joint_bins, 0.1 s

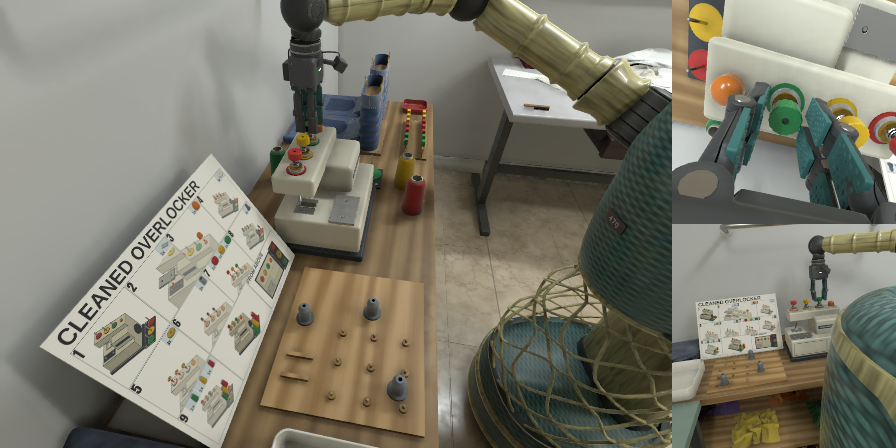R joints 119 34 69 80 -66 -91 -129, 851 -197 245, 0 0 -100, 17 99 0, 37. Torso joints 469. Base. Camera 750 582 617, 4 -75 -66, -100 -5 0

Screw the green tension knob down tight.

125 129 133 128 125 126 105 83 128 128 128 128
